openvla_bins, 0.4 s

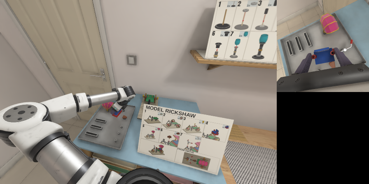R -162 122 663, -48 52 71, 45 -55 70, 70. Base. Head 9 38. Camera 627, 0 -79 -62

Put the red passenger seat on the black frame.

171 92 129 127 174 164 140 128 128 128 128 128
